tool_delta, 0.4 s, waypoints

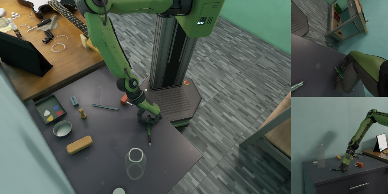R 53 711 358, -7 89 -45, 100 9 3, 11, tips 17 28 106, 18 64 105, 6 43 74, -10 40 66. Camera 710, 5 82 58, 100 -6 0

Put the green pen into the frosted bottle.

R502498502498501500492t500505500i500496503m500500500r500500500
